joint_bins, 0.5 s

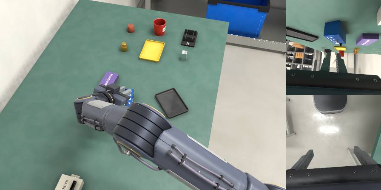R joints -41 36 -9 85 -12 71 38, 445 8 1067, 0 0 -100, 0 100 0, 110. L joints 70 44 14 68 49 57 -116, 485 609 940, 79 -32 -52, 37 93 -1, 14. Torso joints 541. Camera -187 434 1774, 62 10 -78, 15 -99 -1

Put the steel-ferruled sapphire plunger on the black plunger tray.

128 128 128 128 128 128 128 255 129 130 129 127 129 129 126 33 128
